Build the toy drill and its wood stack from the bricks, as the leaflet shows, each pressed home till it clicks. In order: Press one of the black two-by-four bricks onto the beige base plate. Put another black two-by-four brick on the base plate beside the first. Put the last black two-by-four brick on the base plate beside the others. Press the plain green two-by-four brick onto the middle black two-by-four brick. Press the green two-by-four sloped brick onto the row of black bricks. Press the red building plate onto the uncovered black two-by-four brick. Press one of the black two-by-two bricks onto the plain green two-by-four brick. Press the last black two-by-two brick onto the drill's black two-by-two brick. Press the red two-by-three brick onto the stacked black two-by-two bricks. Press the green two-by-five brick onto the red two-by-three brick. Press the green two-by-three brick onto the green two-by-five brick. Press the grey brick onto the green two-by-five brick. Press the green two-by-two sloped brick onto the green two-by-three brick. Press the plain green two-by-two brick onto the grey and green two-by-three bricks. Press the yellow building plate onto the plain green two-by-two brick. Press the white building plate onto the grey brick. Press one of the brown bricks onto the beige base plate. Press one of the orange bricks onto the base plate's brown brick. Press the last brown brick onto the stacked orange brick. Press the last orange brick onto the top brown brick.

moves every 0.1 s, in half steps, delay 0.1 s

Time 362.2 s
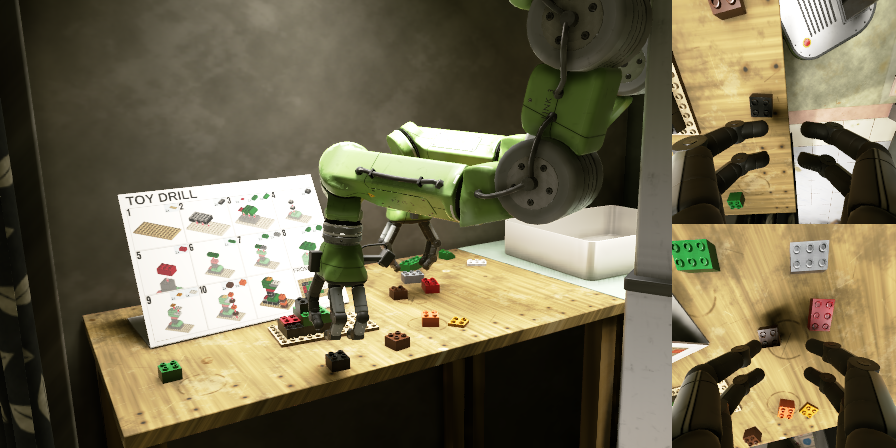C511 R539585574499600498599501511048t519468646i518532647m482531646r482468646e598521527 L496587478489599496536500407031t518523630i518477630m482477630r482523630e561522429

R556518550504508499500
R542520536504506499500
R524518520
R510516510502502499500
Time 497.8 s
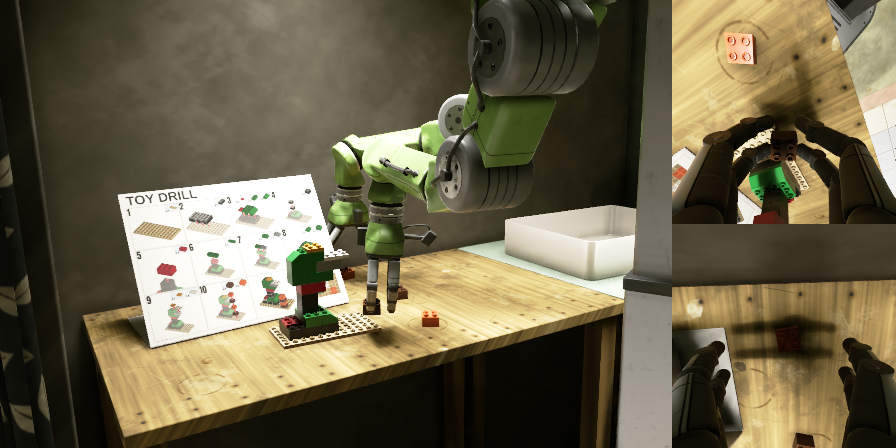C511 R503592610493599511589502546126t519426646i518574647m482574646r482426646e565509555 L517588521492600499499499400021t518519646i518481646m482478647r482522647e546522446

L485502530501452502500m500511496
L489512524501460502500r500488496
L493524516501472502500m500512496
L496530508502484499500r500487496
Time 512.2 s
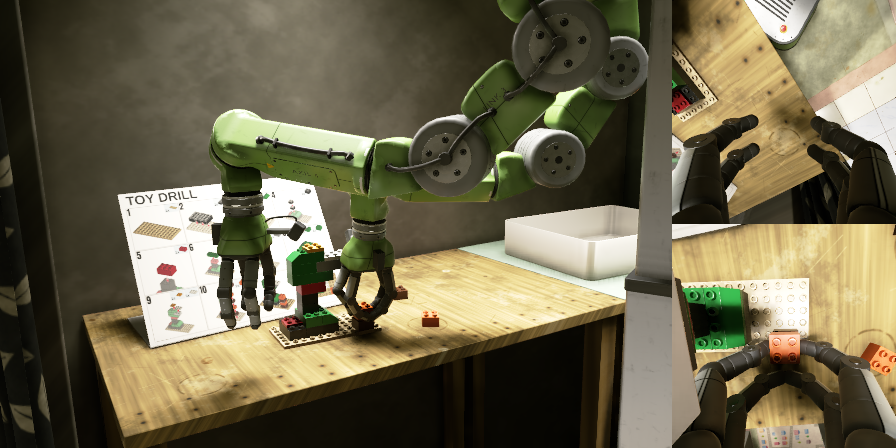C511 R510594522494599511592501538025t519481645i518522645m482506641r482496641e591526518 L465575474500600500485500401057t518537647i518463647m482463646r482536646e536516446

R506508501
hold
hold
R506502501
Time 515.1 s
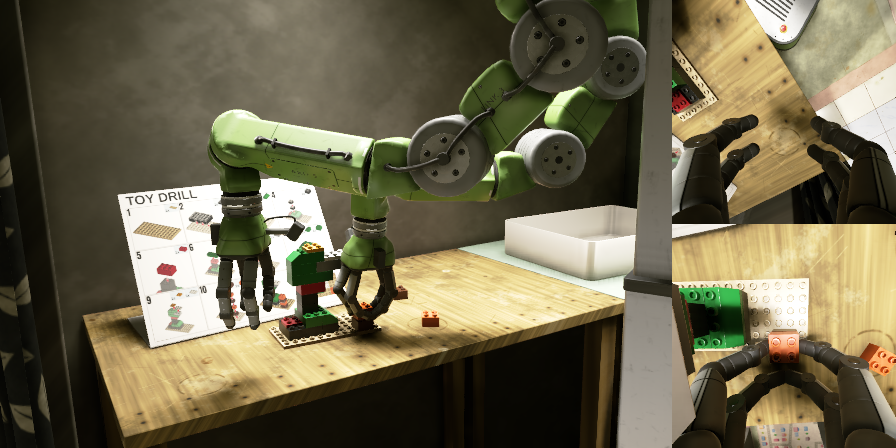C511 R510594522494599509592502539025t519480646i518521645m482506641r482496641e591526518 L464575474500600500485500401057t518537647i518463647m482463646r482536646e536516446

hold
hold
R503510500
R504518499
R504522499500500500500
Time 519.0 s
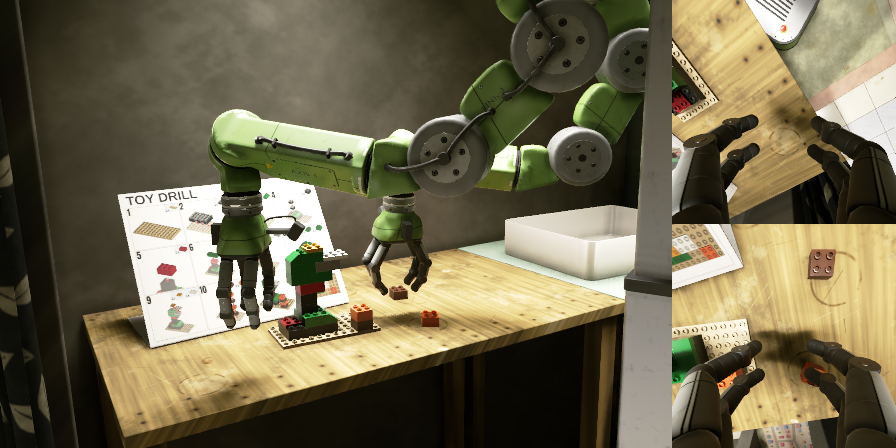C511 R527587544496600508596502528048t519468646i518532646m482532646r482468646e604525520 L464575474500600500485500401057t518537647i518463647m482463646r482536646e536516446

R520506595502504499500
R518504583502504499500
R516508567
R510512551502502499500
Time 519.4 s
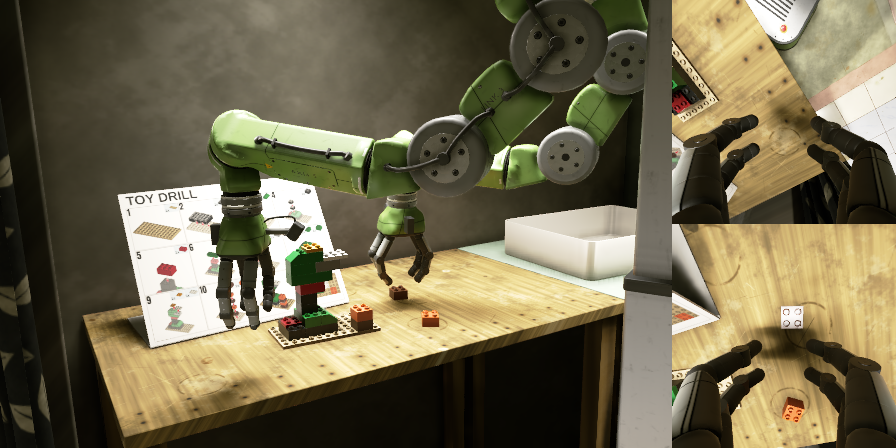C511 R531588563497600507597501525048t519468646i518532646m482532646r482468646e601525522 L464575474500600500485500401057t518537647i518463647m482463646r482536646e536516446

R508516529
R503512513
R503508503
hold
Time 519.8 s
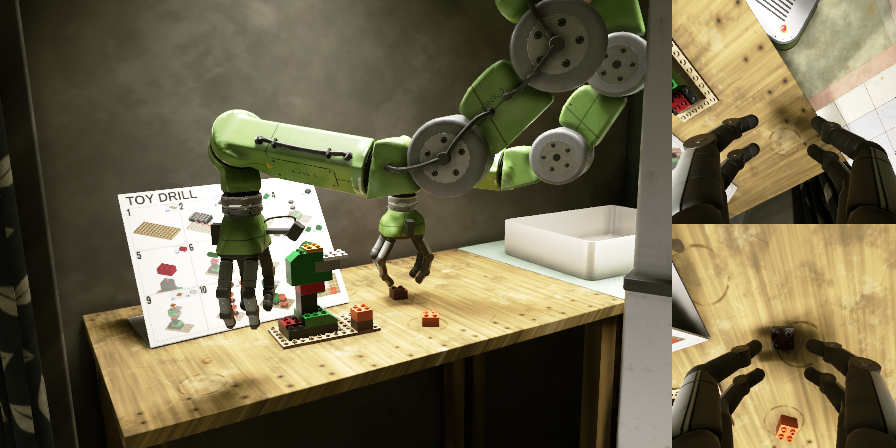C511 R532591569498600507597500524048t519468646i518532646m482532646r482468646e599525524 L464575474500600500485500401057t518537647i518463647m482463646r482536646e536516446

hold
R502498499
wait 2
R502506499
R500514500
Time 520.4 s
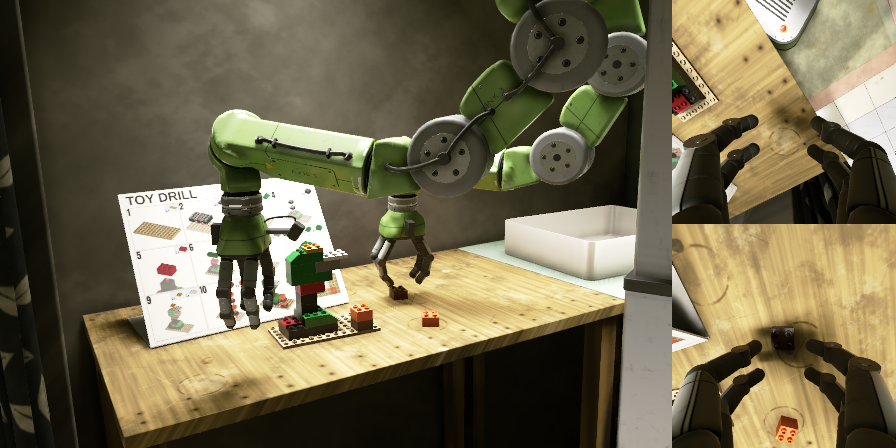C511 R532592569498600508597500524048t519468646i518532646m482532646r482468646e599525524 L464575474500600500485500401057t518537647i518463647m482463646r482536646e536516446

R500524500498502501500
R500528500
R502528499
R502522499
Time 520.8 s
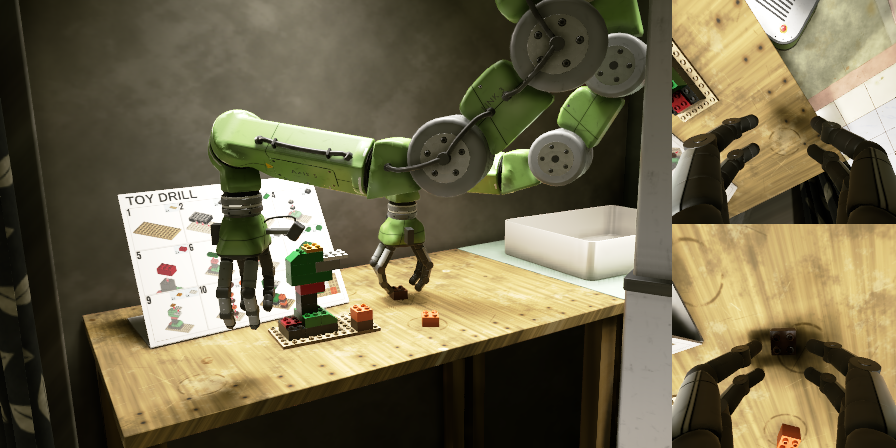C511 R532596569498600507597500523048t519468646i518532646m482532646r482468646e599526525 L464575474500600500485500401057t518537647i518463647m482463646r482536646e536516446

R502516499
R502510499
hold
hold
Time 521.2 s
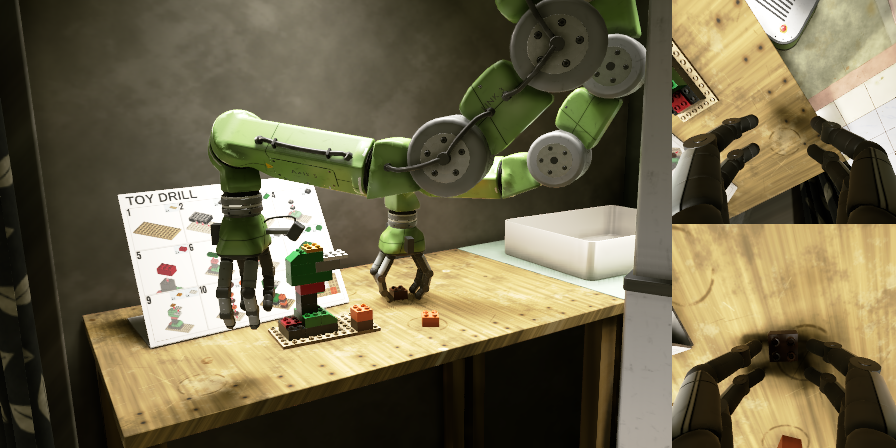C511 R532600569498600507597501523048t519468646i518532646m482532646r482468646e598527525 L464575474500600500485500401057t518537647i518463647m482463646r482536646e536516446

hold
Rt500505500i500495500m500495500r500505500
Rt500510500i500489500m500489500r500511500
Rt500511500i500488500m500489500r500511500
Rt500511500i500489500m500489500r500511500
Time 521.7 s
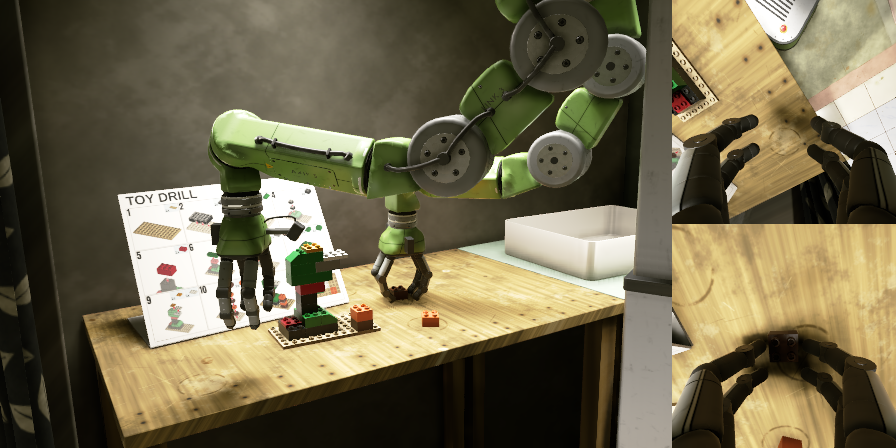C511 R532600569498600507597501523035t519475646i518526646m482525646r482475646e599527525 L464575474500600500485500401057t518537647i518463647m482463646r482536646e536516446

Rt500511500i500489500m500489500r500511500
Rt500501500i500498499m500498500r500502500
Rt500509496i500484494m500490496r500510496
Rt500518491i500471486m500479489r500521489
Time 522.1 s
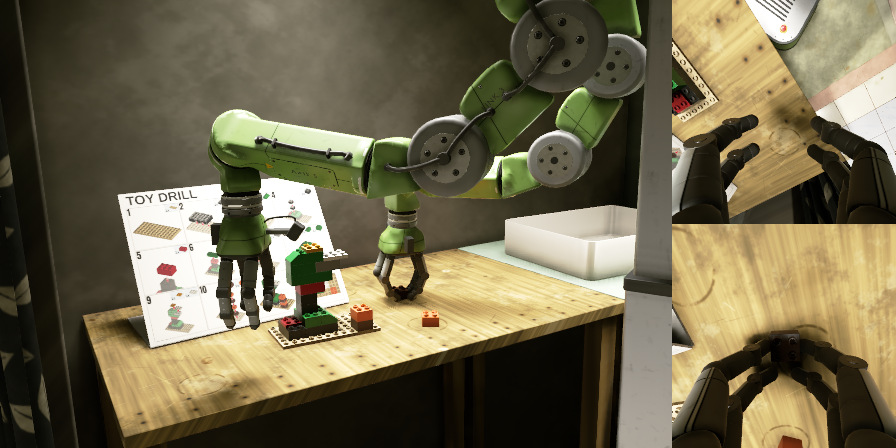C511 R531600569498600507597501523028t519480648i518523648m482516646r482484646e599527525 L464575474500600500485500401057t518537647i518463647m482463646r482536646e536516446

Rt500525488i500464482m500471484r500528484
Rm500480488r500520488
R502494499t500526488i500463481m500481489r500519489
R502484499i500463482r500519490
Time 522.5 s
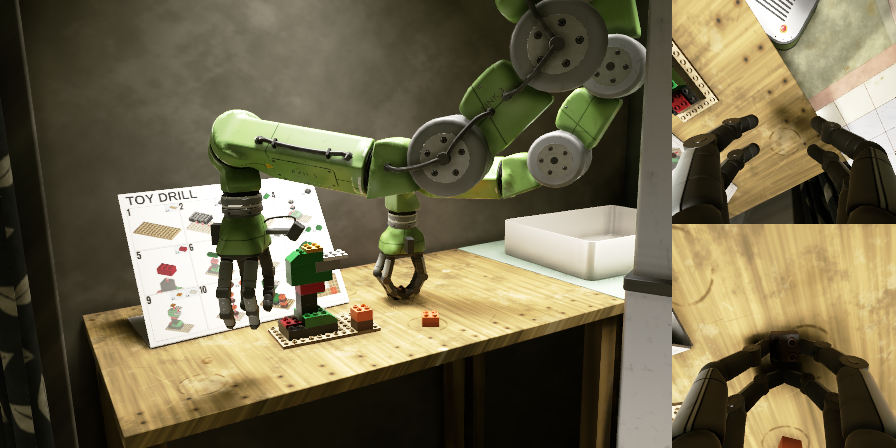C511 R532600569498600507597501523025t519480646i518522646m482505641r482495641e599527525 L464575474500600500485500401057t518537647i518463647m482463646r482536646e536516446

R500468490
R498452476
R495450453500498500500
R491460425500496500500
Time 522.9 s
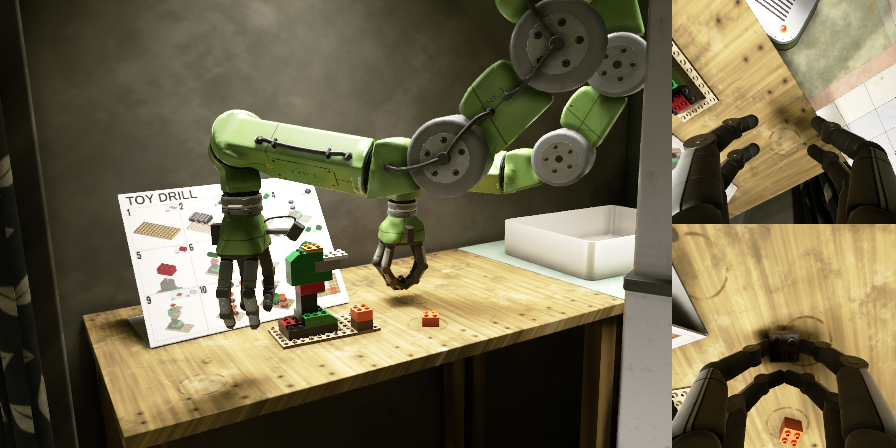C511 R531594566497600507597501523025t519481646i518522646m482505641r482495641e600526524 L464575474500600500485500401057t518537647i518463647m482463646r482536646e536516446

R486472406500496500500
R485480399500496500500
R481482397499494498500
R477480398497492500500
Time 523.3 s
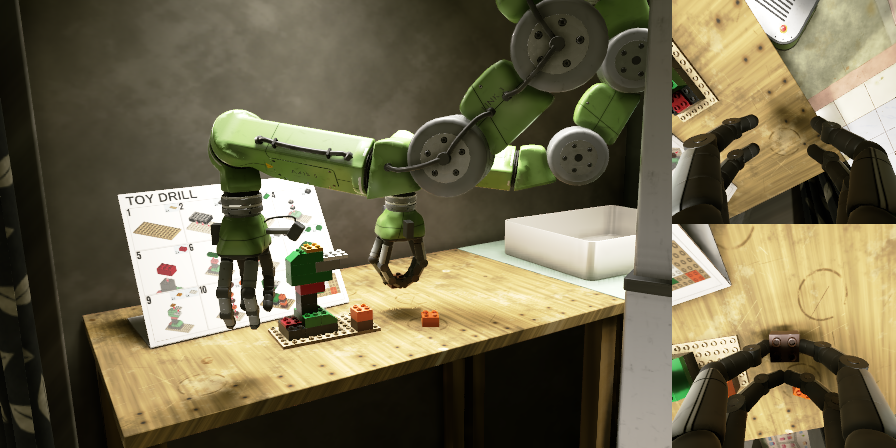C511 R528587545497600508596500527025t519481646i518522646m482505641r482495641e604525520 L465575474500600500485500401057t518537647i518463647m482463646r482536646e536516446

R467484406497492500500
R458492416497490500500
R447492435498490501500
R446486459498492501500
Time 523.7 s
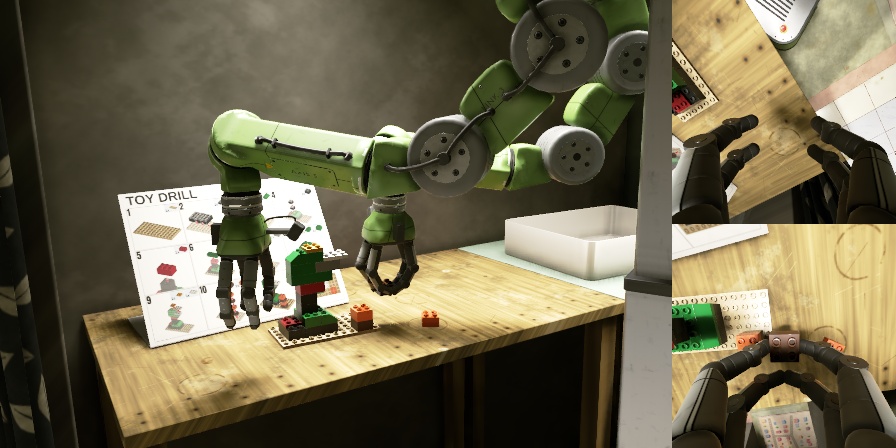C511 R521584528497600508595500532025t519481646i518522646m482505641r482495641e600525519 L464575474500600500485500401057t518537647i518463647m482463646r482536646e536516446

R454490478498494501500
R467506491498494501500
R482518497
R494518499
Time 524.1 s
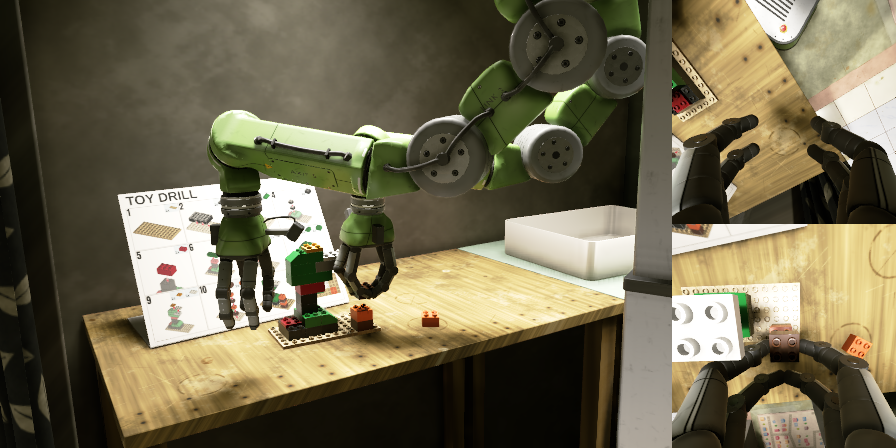C511 R511584522497600507593500538025t519481646i518522646m482505641r482495641e590524519 L464575474500600500485500401057t518537647i518463647m482463646r482536646e536516446

R501512502498500501500
hold
hold
hold
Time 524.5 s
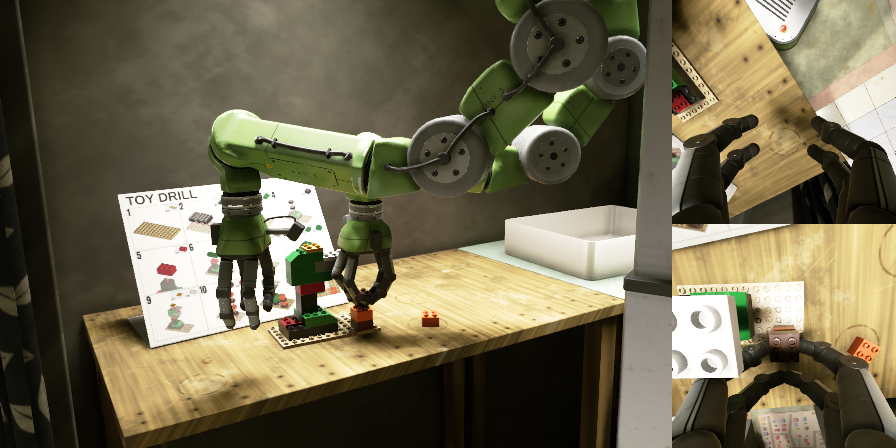C511 R510586522496600506593501538025t519481646i518522646m482505641r482495641e590524519 L464575474500600500485500401057t518537647i518463647m482463646r482536646e536516446

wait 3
R502502499
R500506497499500498500
hold
R500502500
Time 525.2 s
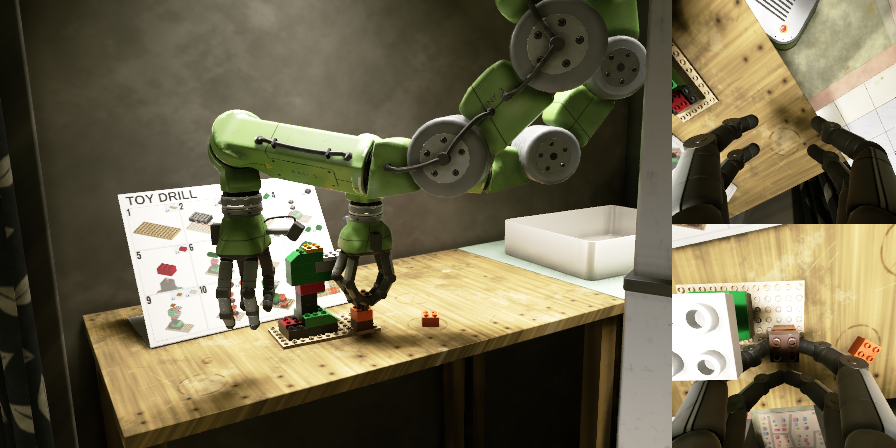C511 R510587522497600506593501538025t519481646i518522646m482505641r482495641e589524519 L464575474500600500485500401057t518537647i518463647m482463646r482536646e536516446

R500502500
R503502500
R503502500
R503504500
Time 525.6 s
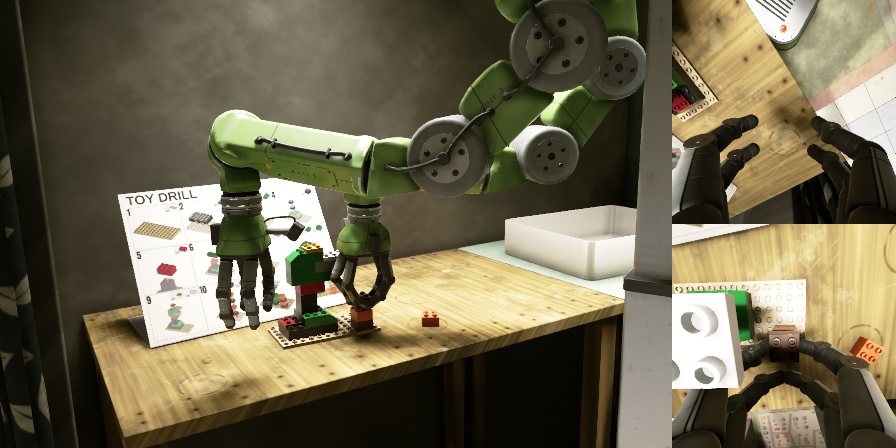C511 R510588522497600506593500538025t519481646i518522646m482505641r482495641e589524519 L464575474500600500485500401057t518537647i518463647m482463646r482536646e536516446

R503504500
R503506500
R503512500
R504516499
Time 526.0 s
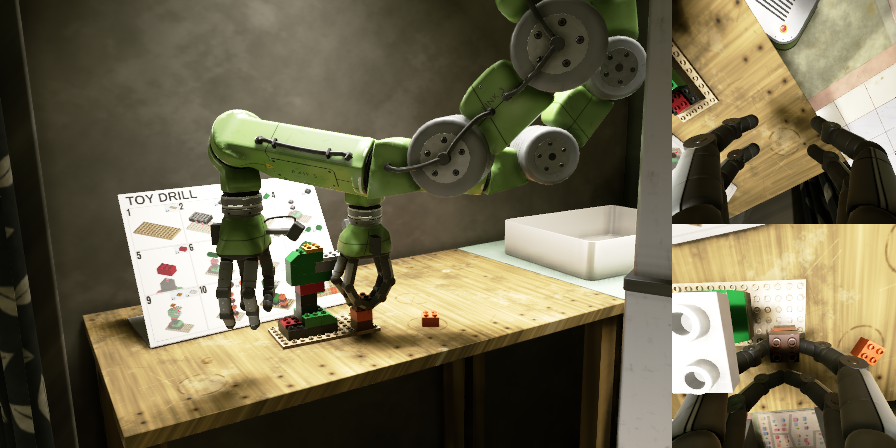C511 R510589522497600506593501538025t519481646i518522646m482505641r482495641e589524519 L464575474500600500485500401057t518537647i518463647m482463646r482536646e536516446

R506520498
R506522501
R507522499
R507524499
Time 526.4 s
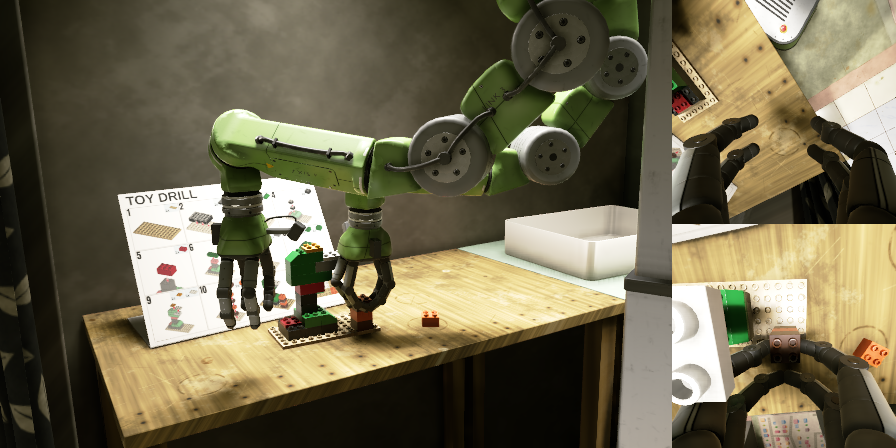C511 R510590522496600507593501538025t519481646i518522646m482505641r482495641e589524519 L465574474500600500485500401057t518537647i518463647m482463646r482536646e536516446

hold
R508522501
R506512501
R506502501
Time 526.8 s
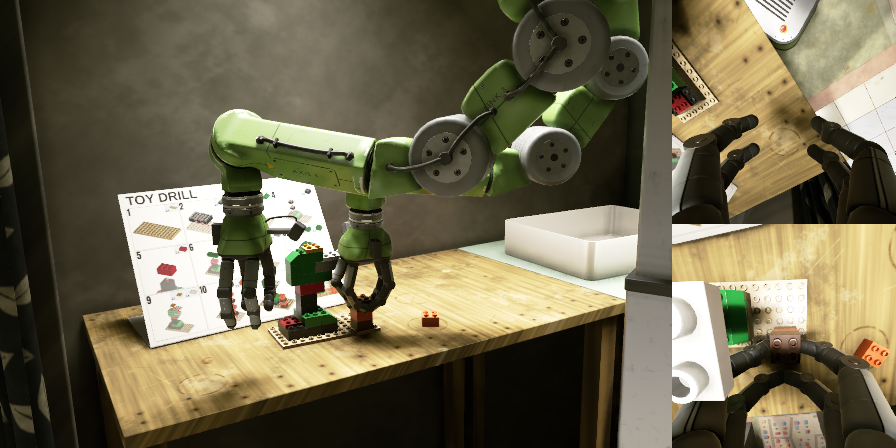C511 R510590522496600507593501538025t519482645i518522646m482505641r482495641e589525519 L465574474500600500485500401057t518537647i518463647m482463646r482536646e536516446

R506500501
hold
hold
hold
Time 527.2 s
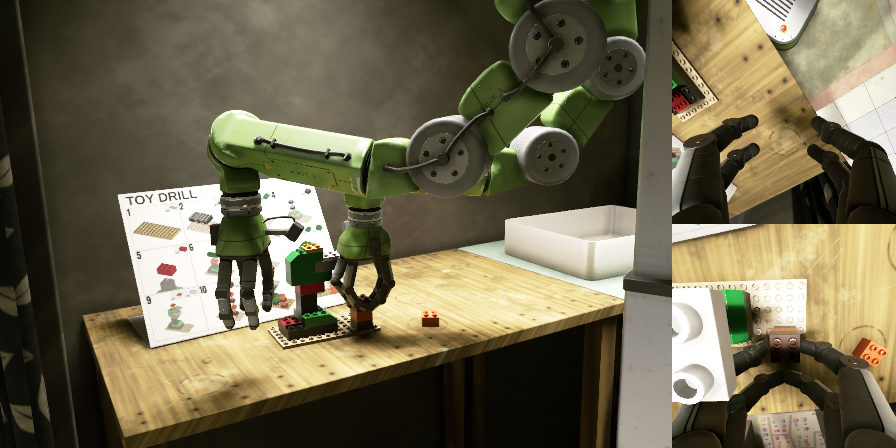C511 R510589522497600506593500538025t519481646i518522646m482505641r482495641e589524519 L464575474500600500485500401057t518537647i518463647m482463646r482536646e536516446

R503500500t500513495i500480493m500490495r500510495
R500498500500500500500t500501500i500499500m500499500r500501500
R500498500t500499500i500501500m500501500r500499500
Rt500499500i500501500m500501500r500499500
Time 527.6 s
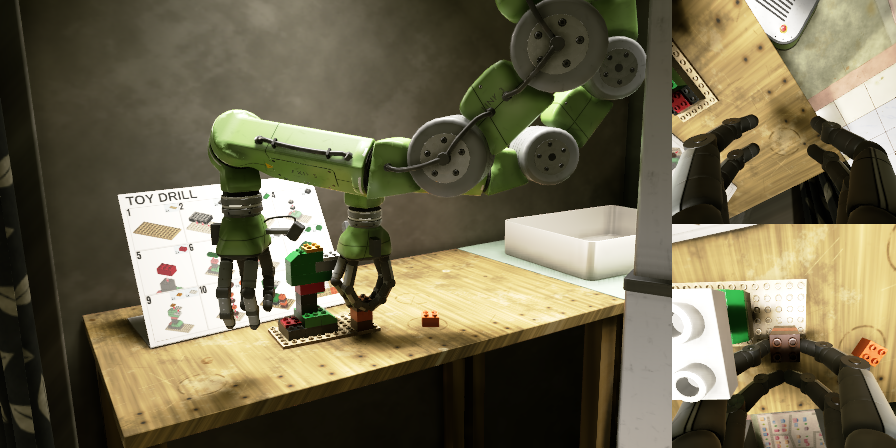C511 R510589522497600506593500538028t519480646i518524647m482506642r482494642e589524519 L464575474500600500485500401057t518537647i518463647m482463646r482536646e536516446

Rt500498500i500501500m500501500r500498500
Rt500498500i500501500m500502500r500498500
Rt500491500i500508500m500515503r500485503
Rt500490500i500511500m500520504r500480504
Ri500508500m500519503r500481503
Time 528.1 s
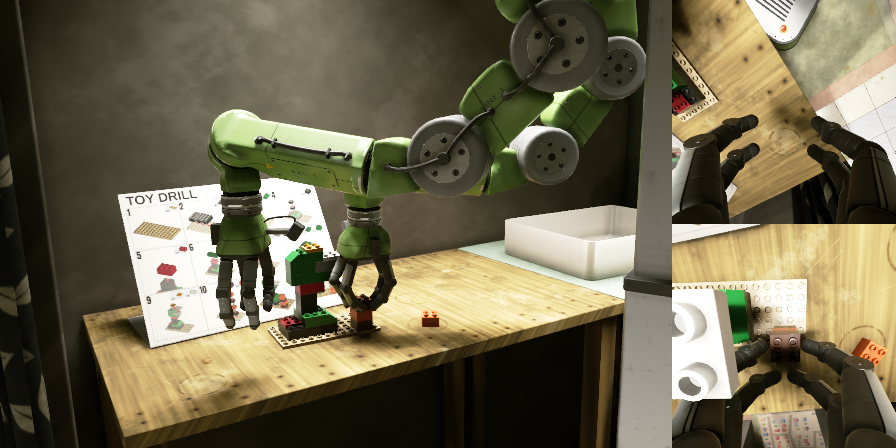C511 R510589522497600506593500538035t519476646i518527647m482511643r482489643e589524519 L464575474500600500485500401057t518537647i518463647m482463646r482536646e536516446

Ri500502500m500512502r500488502
R503496500i500498500m500507501r500493501
R504488499
R506478498
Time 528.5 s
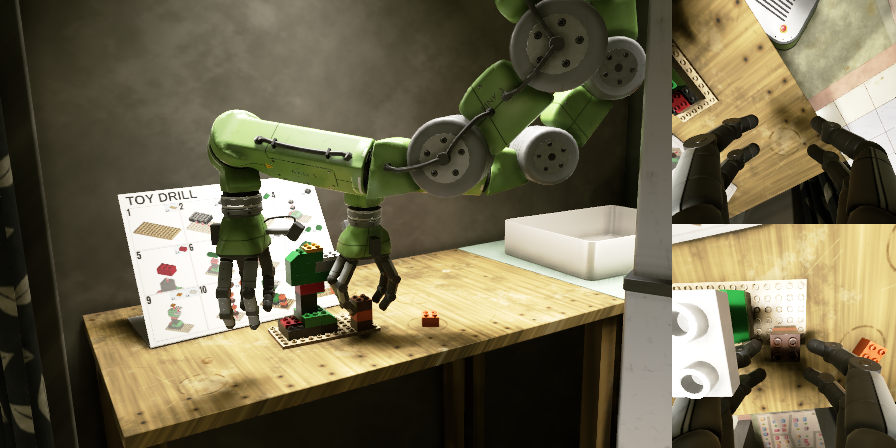C511 R510589522497600506593501538049t519468646i518533647m482530646r482470646e589524519 L464575474500600500485500401057t518537647i518463647m482463646r482536646e536516446

R513464494500502500500
R528458490500506500500
R550474483500512500500
R569496480502518499500
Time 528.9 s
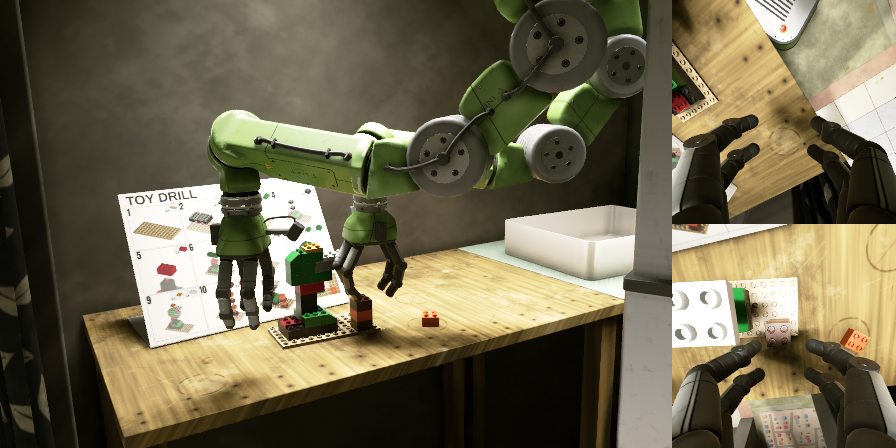C511 R514582520497600506594501535048t519468646i518532647m482531646r482469646e592524518 L464575474500600500485500401057t518537647i518463647m482463646r482536646e536516446

R574510489502524499500
R567516503500530500500
R555516517500532500500
R546514525500534497500
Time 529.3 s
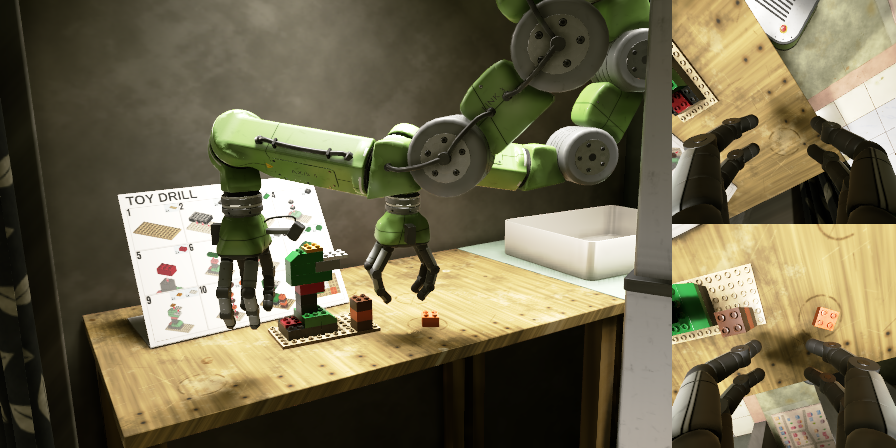C511 R528584519498600507599501516048t519468646i518532647m482531646r482469646e605525519 L465574474500600500485500401057t518537647i518463647m482463646r482536646e536516446

R543514527500532497500
R543516527500528500500
R539520525500522500500
R533524522502516499500
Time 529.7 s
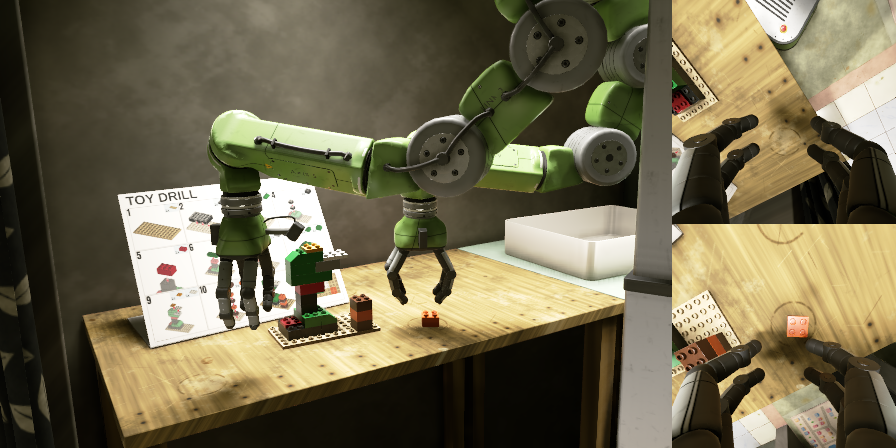C511 R537587525500600507600500494048t519468646i518532647m482531646r482469646e613526519 L464575474500600500485500401057t518537647i518463647m482463646r482536646e536516446

R521522514
R509516505
R501508502
hold
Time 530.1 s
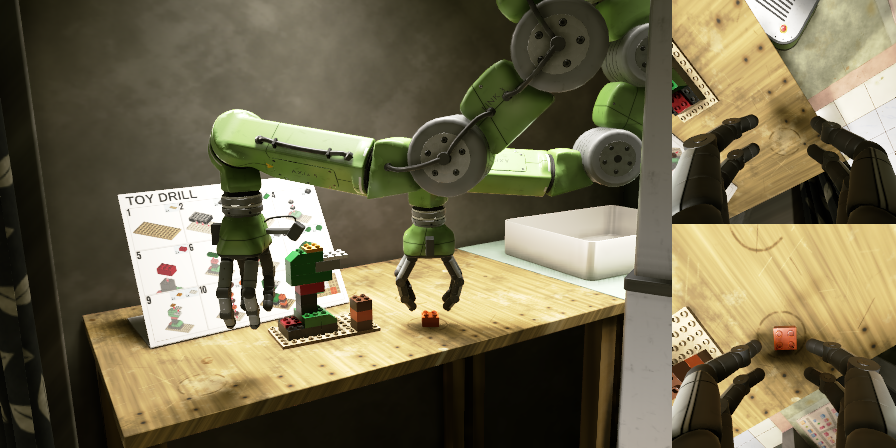C511 R540591527501600508599500489048t519468646i518532647m482531646r482469646e616526518 L465574474500600500485500401057t518537647i518463647m482463646r482536646e536516446

R502500499
hold
hold
hold
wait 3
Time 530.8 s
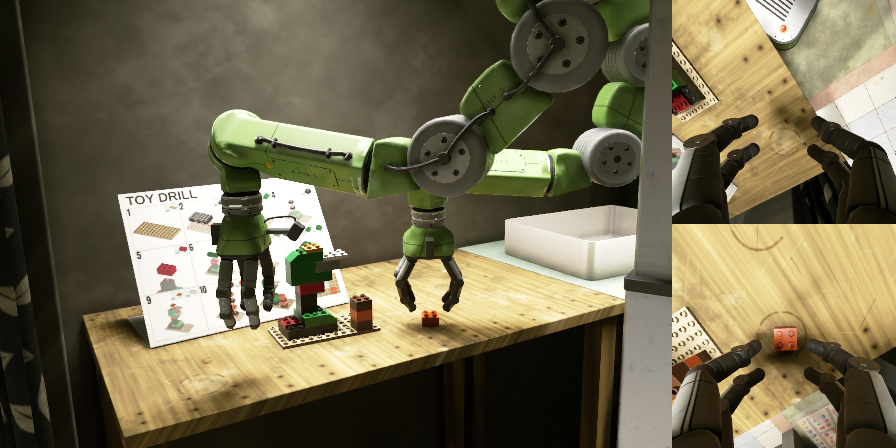C511 R540591527501600508599500489048t519468646i518532647m482531646r482469646e616526519 L464575474500600500485500401057t518537647i518463647m482463646r482536646e536516446

R504506499t500501500i500497500m500498500r500502500
R506514498t500507499i500489498m500489498r500511498
R506524498t500502500i500497500m500497500r500503500
R504530499500498503500t500508498i500488497m500489497r500511497
R504528499t500498501i500504501m500504501r500496501
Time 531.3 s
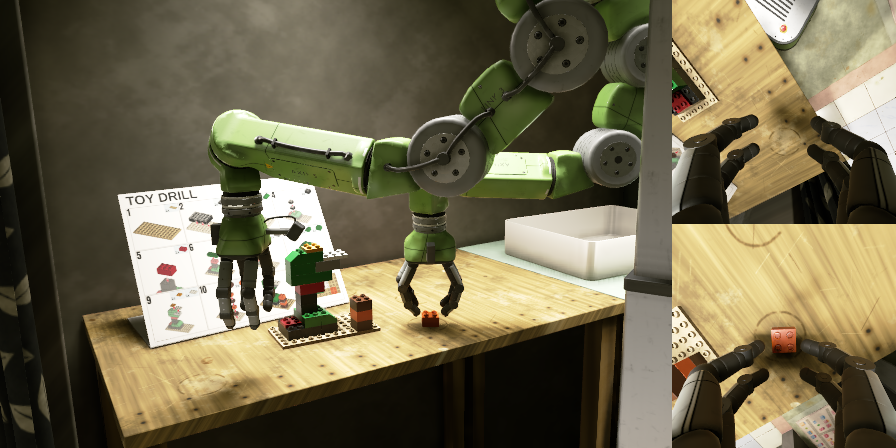C511 R541595527501600508599499489038t519472646i518526646m482525646r482475646e617527518 L464575474500600500485500401057t518537647i518463647m482463646r482536646e536516446

R504524499m500505501
R503516500
R502510499
hold
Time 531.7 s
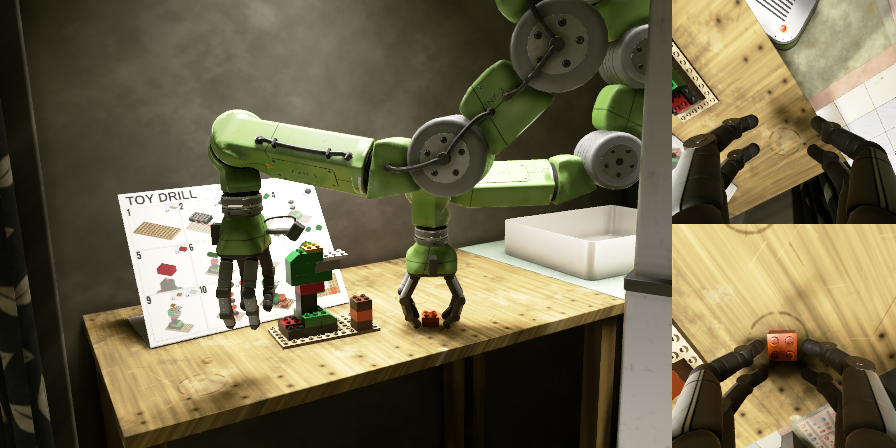C511 R541600527501600508599500490042t519471647i518528647m482528646r482472646e617527518 L464575474500600500485500401057t518537647i518463647m482463646r482536646e536516446

Rr500499500
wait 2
Rt500506500i500494500m500495500r500506500
Rt500512500i500488500m500489500r500511500
Rt500513500i500488500m500488500r500512500
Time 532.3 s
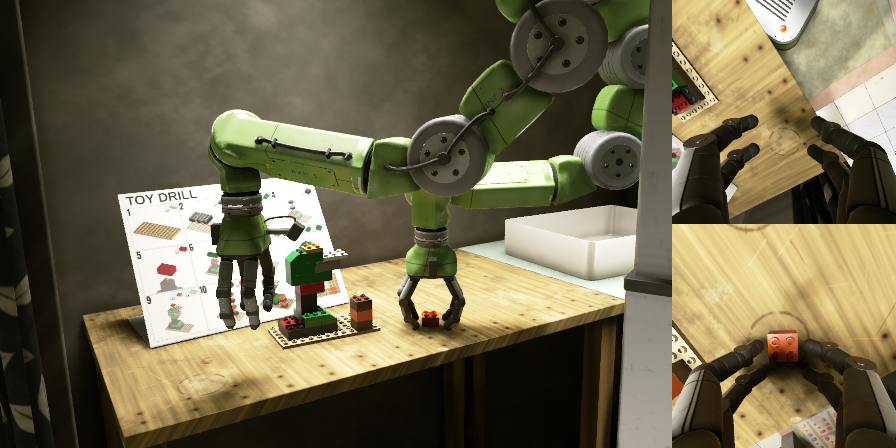C511 R541600527500600508599501490041t519472647i518528647m482529646r482472647e617527518 L464575474500600500485500401057t518537647i518463647m482463646r482536646e536516446

Rt500513500i500487500m500488500r500512500
Rt500503499i500496499m500497500r500502500
Rt500511495i500482493m500489495r500511495
R503502500t499520490i500469485m500479488r500522488
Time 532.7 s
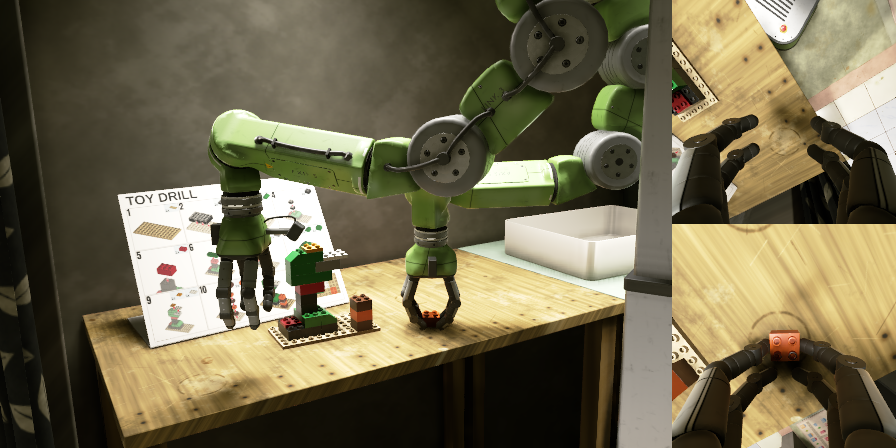C511 R541600527500600508599501490027t519480649i518523649m482516647r482484647e617527518 L464575474500600500485500401057t518537647i518463647m482463646r482536646e536516446

Rt499527486i500462479m500472483r500529483
R502494499i500463480m500480489r500520488
R502482499t500526488m500483491r500517491
R499466498500498500500i500463481
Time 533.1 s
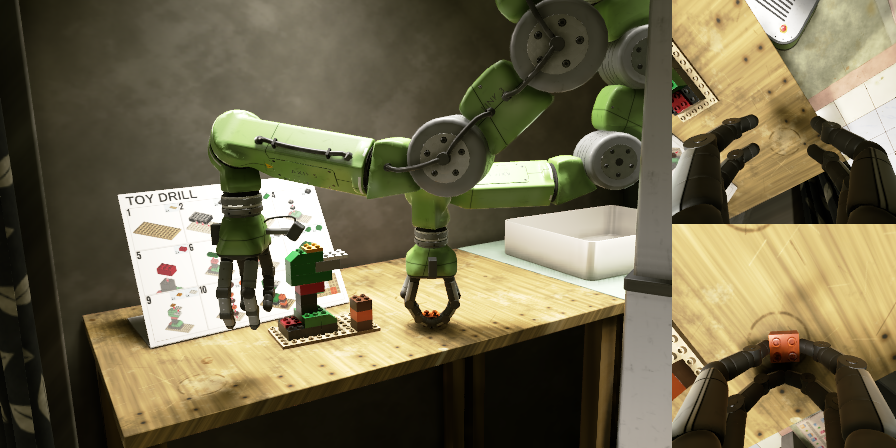C511 R541600527500600508599500490025t518481647i518521647m482505640r482495641e617527518 L464575474500600500485500401057t518537647i518463647m482463646r482536646e536516446

R493448498500496500500t501525488
R478446492500492500500
R456452487500484500500
R438460483500476500500
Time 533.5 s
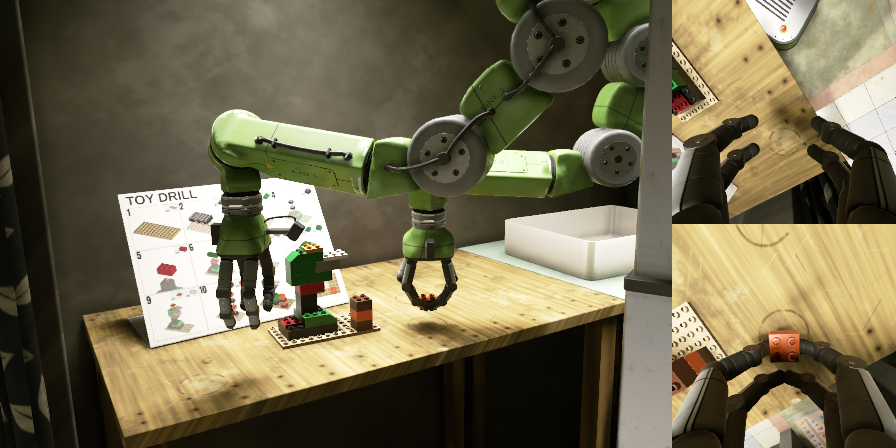C511 R539591526500600508600501493025t519481647i518521647m482505641r482495641e616526519 L465575474500600500485500401057t518537647i518463647m482463646r482536646e536516446

R425460481500470500500
R428462484500466500500
R437466489500466500500
R448470493500468500500
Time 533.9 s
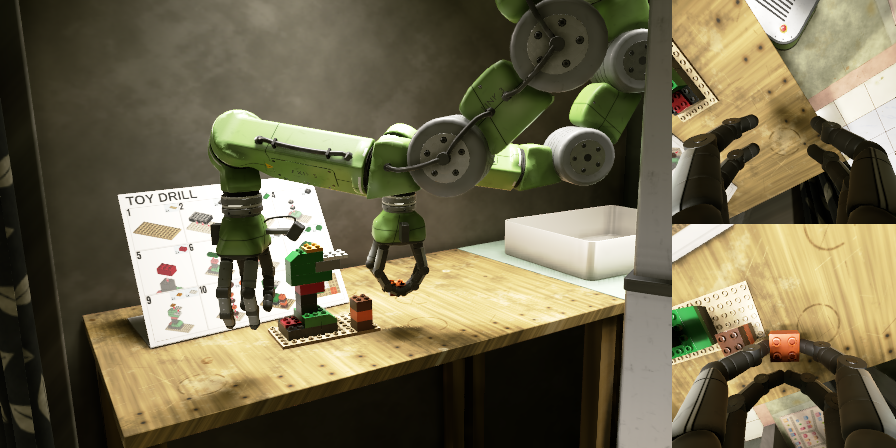C511 R524582523498600508599501514025t519481647i518521647m482505641r482495641e602525519 L464575474500600500485500401057t518537647i518463647m482463646r482536646e536516446

R453474496501474502500
R459486497500480503500
R470508498498486501500
R482520499500492500500
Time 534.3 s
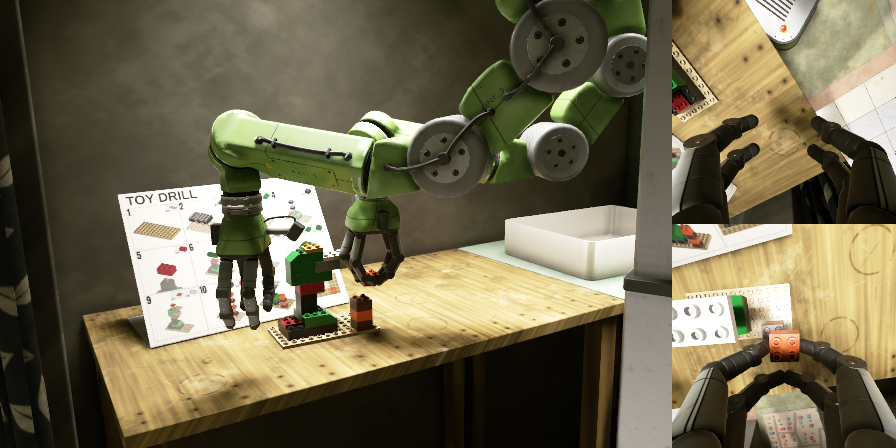C511 R514578522497600508595501532025t519481647i518521647m482505641r482495641e592523519 L464575474500600500485500401057t518537647i518463647m482463646r482536646e536516446

R493520501
R502514499
hold
hold
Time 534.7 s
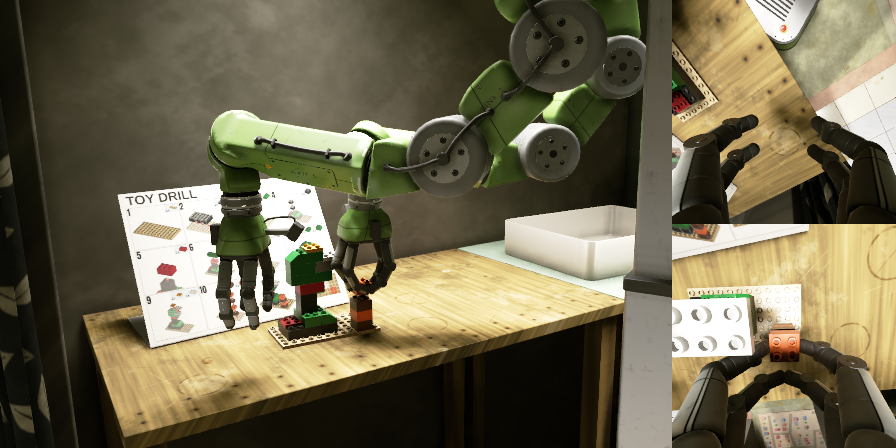C511 R510582522497600507593500537025t519481647i518521647m482505641r482495641e589523519 L464575474500600500485500401057t518537647i518463647m482463646r482536646e536516446

hold
hold
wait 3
R500500500
R500502500499498498500
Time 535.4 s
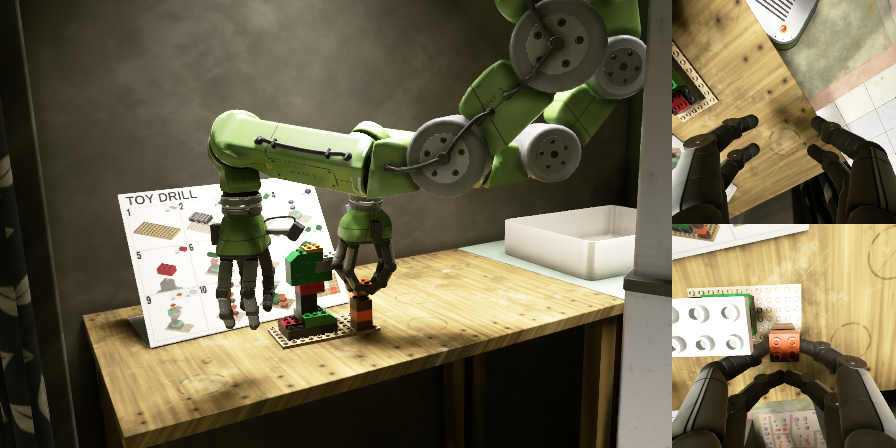C511 R510582522496600507593501537025t519481647i518521647m482505641r482495641e590523519 L464575474500600500485500401057t518537647i518463647m482463646r482536646e536516446

R500504500
R500504500
R500502500498500501500
R502502499
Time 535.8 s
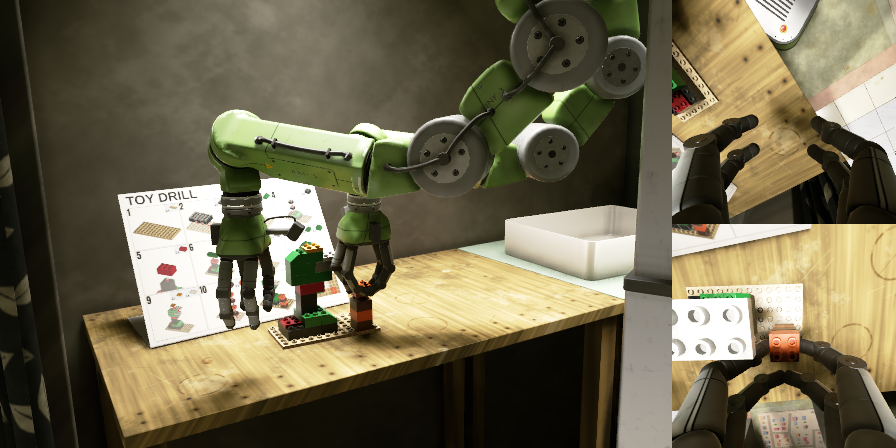C511 R510583522497600507593500538025t519481647i518521647m482505641r482495641e589523519 L464575474500600500485500401057t518537647i518463647m482463646r482536646e536516446

R503502500
R503504500
hold
R503502500
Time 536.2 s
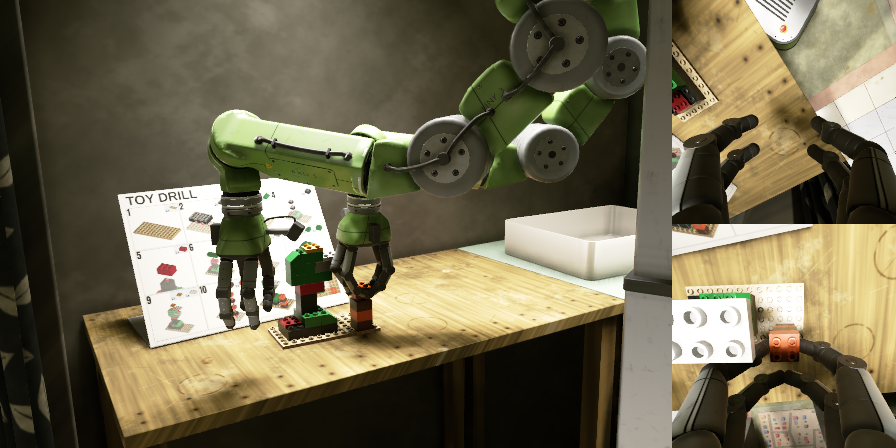C511 R510583522497600506593501538025t519481647i518521647m482505641r482495641e589523519 L464575474500600500485500401057t518537647i518463647m482463646r482536646e536516446

R503504500
R503508500
R503512500
R506518501
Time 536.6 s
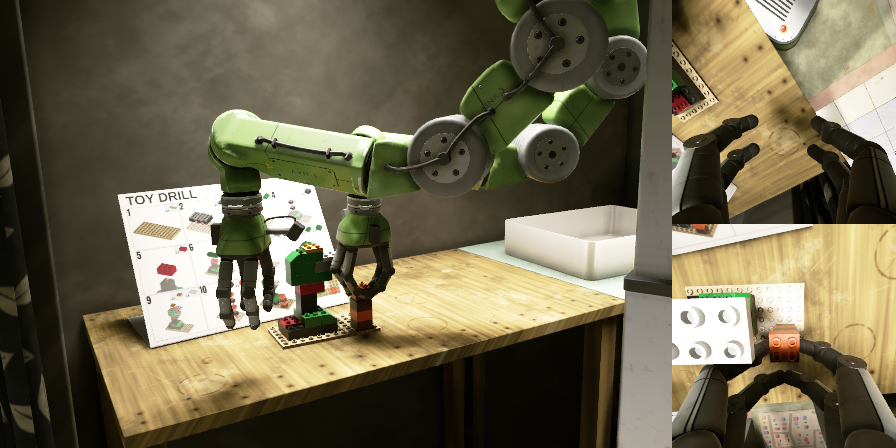C511 R510584522496600506593501538025t519481646i518522647m482505641r482495641e589523519 L464575474500600500485500401057t518537647i518463647m482463646r482536646e536516446

R506524501499500498500
R507528499
R508530501
R508530501
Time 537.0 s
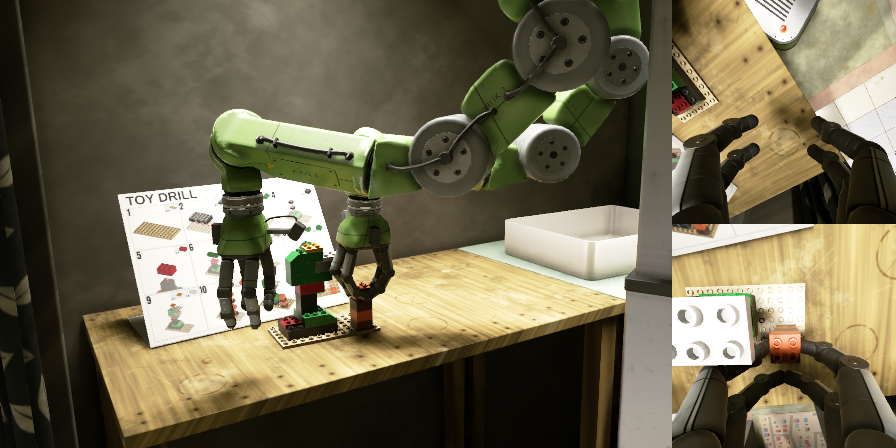C511 R509584522496600507593501538025t519482646i518522646m482505641r482495641e589524519 L465574474500600500485500401057t518537647i518463647m482463646r482536646e536516446

hold
R508528501
R508518501
R506508501
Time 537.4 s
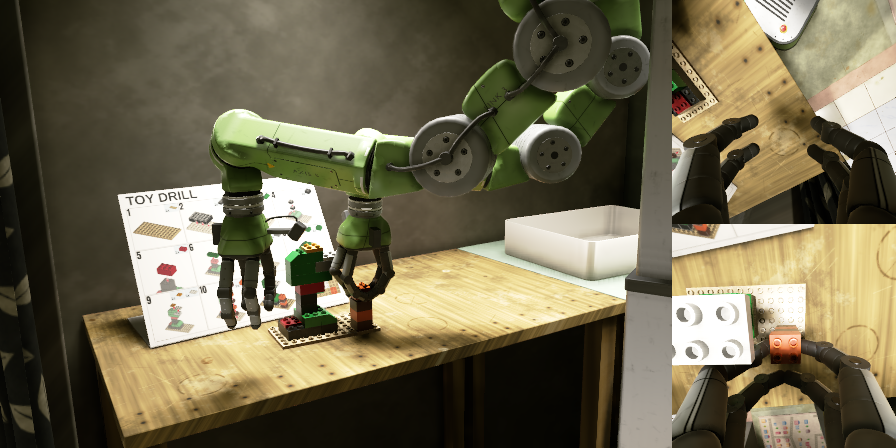C511 R509585522495600508593502538025t519482645i518522645m482505641r482495641e589524518 L465574474500600500485500401057t518537647i518463647m482463646r482536646e536516446

R506506501
hold
hold
hold
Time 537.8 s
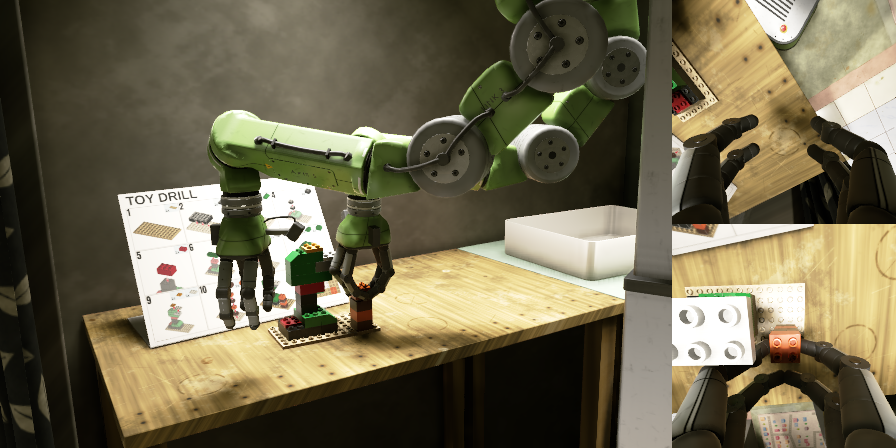C511 R509584522496600507593501538025t519481645i518522645m482505641r482495641e589524519 L464575474500600500485500401057t518537647i518463647m482463646r482536646e536516446

R504502499
R503498500
R501492502500500500500
R500488500
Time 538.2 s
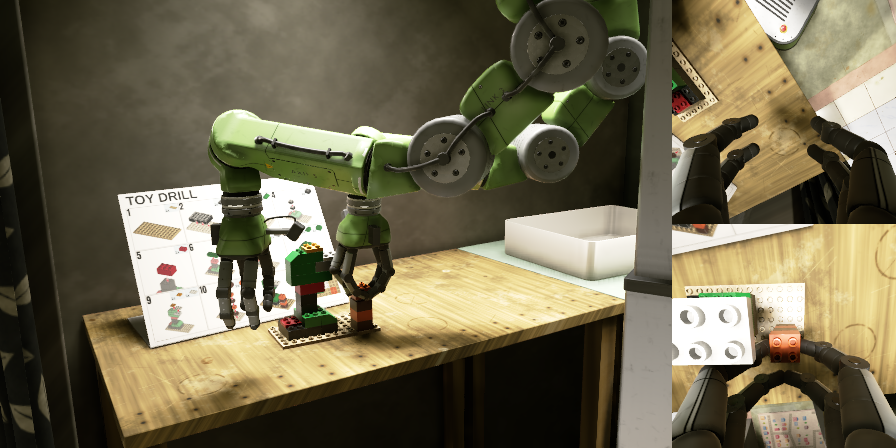C511 R509584522497600506593500538025t519481646i518522646m482505641r482495641e588523519 L464575474500600500485500401057t518537647i518463647m482463646r482536646e536516446

hold
hold
hold
hold
